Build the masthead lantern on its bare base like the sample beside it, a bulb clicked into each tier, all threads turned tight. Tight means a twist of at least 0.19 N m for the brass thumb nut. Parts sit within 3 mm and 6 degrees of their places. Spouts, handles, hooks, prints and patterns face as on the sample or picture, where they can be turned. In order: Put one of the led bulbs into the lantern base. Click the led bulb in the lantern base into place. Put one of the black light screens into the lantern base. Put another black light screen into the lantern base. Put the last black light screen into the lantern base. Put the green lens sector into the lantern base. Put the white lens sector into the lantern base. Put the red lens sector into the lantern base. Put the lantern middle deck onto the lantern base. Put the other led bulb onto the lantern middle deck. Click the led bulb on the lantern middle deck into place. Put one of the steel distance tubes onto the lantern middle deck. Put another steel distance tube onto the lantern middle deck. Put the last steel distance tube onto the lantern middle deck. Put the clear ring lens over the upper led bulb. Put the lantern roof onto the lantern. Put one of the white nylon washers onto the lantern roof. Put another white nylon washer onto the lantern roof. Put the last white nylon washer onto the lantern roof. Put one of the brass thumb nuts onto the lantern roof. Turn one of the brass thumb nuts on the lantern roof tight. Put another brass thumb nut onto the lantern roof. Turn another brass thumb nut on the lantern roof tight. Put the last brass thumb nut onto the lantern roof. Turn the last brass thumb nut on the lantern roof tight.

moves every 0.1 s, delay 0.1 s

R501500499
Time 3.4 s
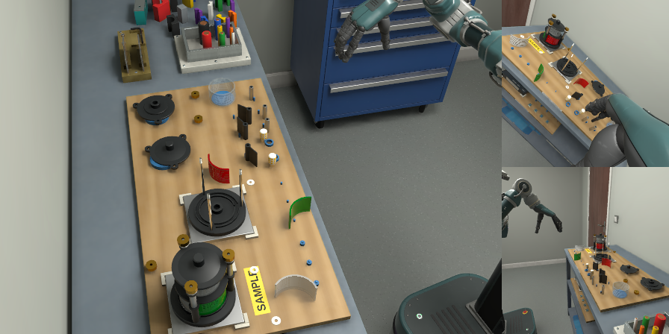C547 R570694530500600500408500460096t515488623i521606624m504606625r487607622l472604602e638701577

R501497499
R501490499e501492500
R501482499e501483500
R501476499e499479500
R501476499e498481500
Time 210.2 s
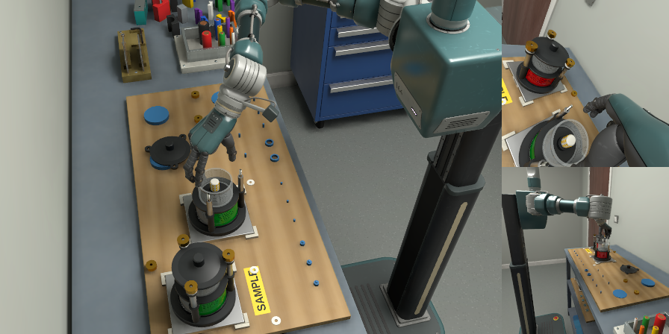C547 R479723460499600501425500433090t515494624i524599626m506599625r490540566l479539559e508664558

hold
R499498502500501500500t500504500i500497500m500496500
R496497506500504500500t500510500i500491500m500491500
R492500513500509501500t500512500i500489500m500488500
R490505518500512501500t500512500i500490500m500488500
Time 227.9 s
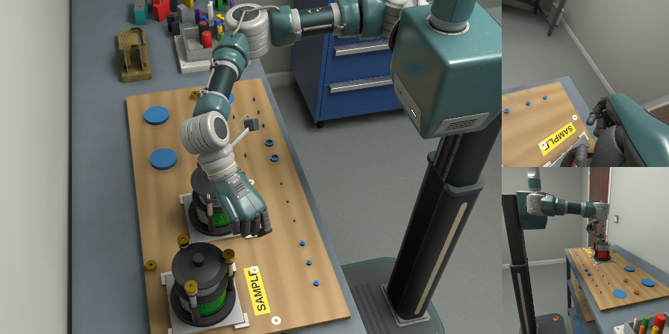C547 R499724417499600500564501423018t517523607i517569607m506543574r490541566l479540560e500670512

R518533464499518501500t500502500i500500501m501500500r500500499l501500500
R518536465499518501500t500503499i500497499m500500499l500500499
R517538467500517500500t500500501i499503501m500500501r500500501l500500501
R515542470500515500500
R512544475500512501500e514531477
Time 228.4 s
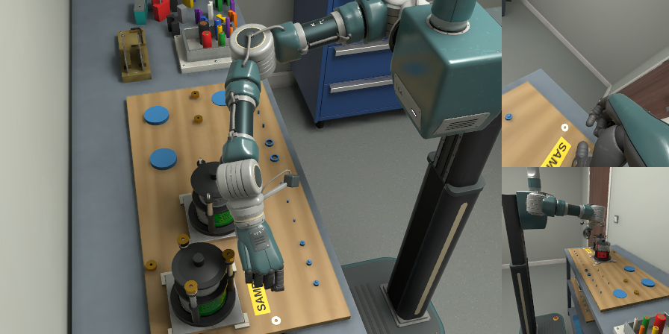C547 R508742398499600500535500406014t517526606i517566607m506543573r490540565l479539559e504675499

R509543483500509501500t500499500e516541485
R505538490500506501500e517541492
R502529496e515534497
R501518499e510522499
Re505511501
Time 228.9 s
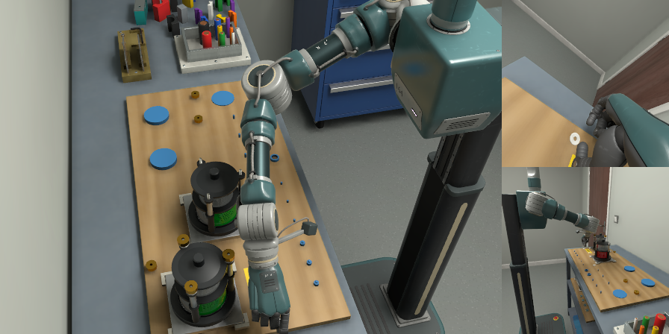C547 R512763389498600501521501402016t517525606i517569607m506543574r490540566l478539560e512695491

R501501500
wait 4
R501500501
hold
hold
R501499501
hold
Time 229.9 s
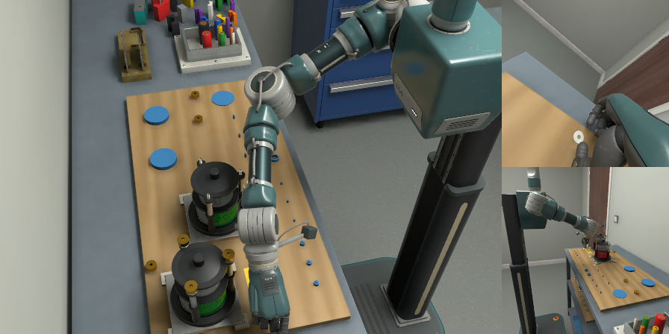C547 R512764389498600500521501402016t517525606i517569607m506543574r490540566l478539560e513696491

hold
R501504501
R501509501499501500500
R501510501e506513501
R501508501e506513500
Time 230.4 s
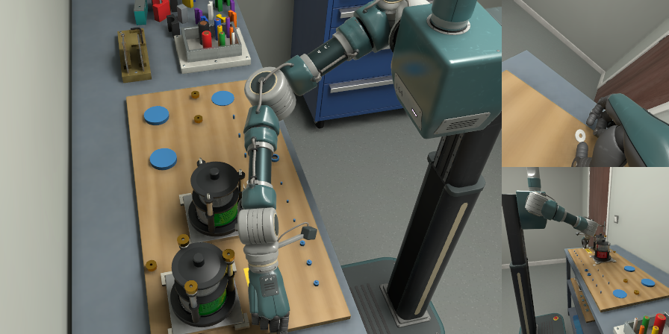C547 R512767390498600500521500402016t517525606i517569607m506543574r490540566l478539560e514698492

R501505501e504508500
Re502503499
hold
hold
Rt500502500i500499500
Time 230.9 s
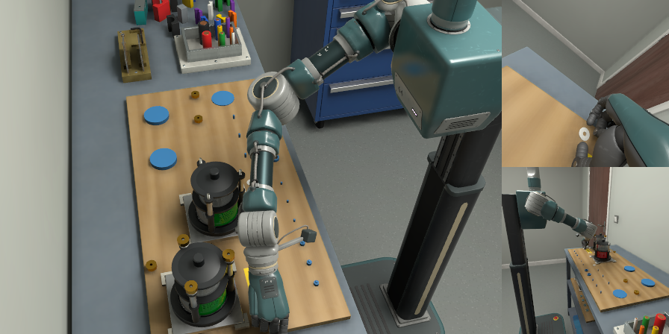C547 R512768390498600500521500402016t517525606i517569607m506543574r490540566l478539560e515700492

Rt500505500i500495500
hold
hold
Ri500496500
R501501500i500496501
Rt500502500i500496501
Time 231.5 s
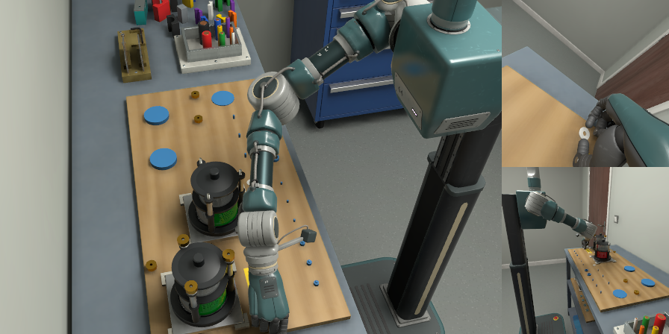C547 R512768390498600500521500402008t517530606i518563607m506543574r490540566l478539560e515700492

Rt500503500i500496500
Rt500504500i500495500
R501501501t500500499i500499499
Rt501503498i501496498m500500498r500500498l501500498
R501501501m500500497r500500497
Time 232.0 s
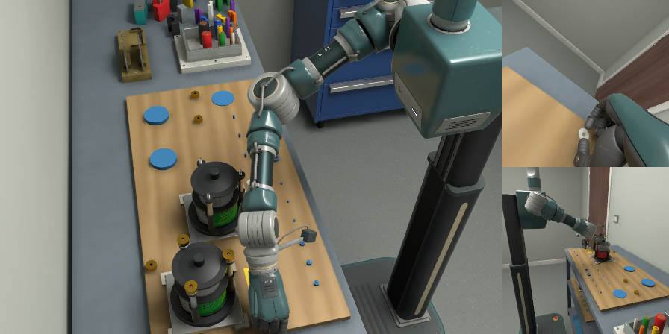C547 R512768390498600500521500402006t517531606i518561607m506543574r490540566l479539559e515700492

Rm500500497l501500497
Rm500500497r500500497
Rm500500497r500500497l500500498
Rm500500497l500500498
R501500500m500500497r500500497l500500498
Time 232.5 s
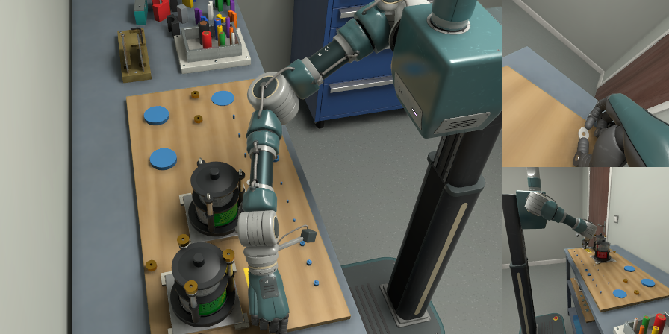C547 R512768390498600500521500402006t518531606i518561608m506543568r490540561l479540555e515700492

hold
R501494500m500500497r500501498l500501498
R501486500t499502499i500497499m500501498
R500473506m500501500r499502499
R498463514r499501501l500500501
R495456521m500500502
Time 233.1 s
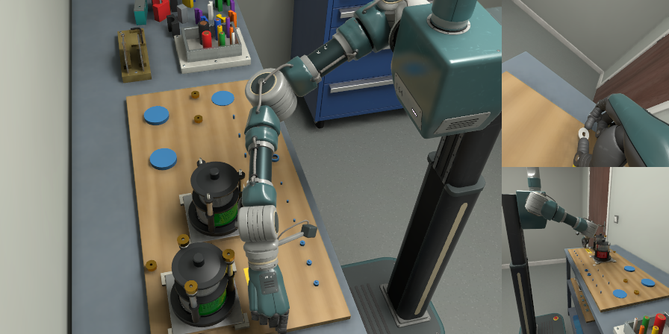C547 R512760392498600500521500402006t517532607i518561608m506544566r490542558l479540553e511696497

R494454526e482475527
R494454530
R493456533t501502499i501496499
R492461537i501496498
R490467542t501504498i501495498m500500499r500500499l501500499
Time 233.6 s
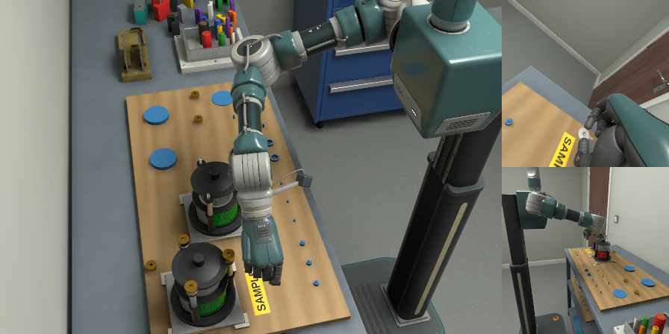C547 R508736407498600499520499402006t517531607i518561608m506544567r490542560l478540554e503684514

R489474546t500504498
R488480549m500500498r500501498l500501498e500489546
R488488551e503489547
R487493551
R487497552501499500500
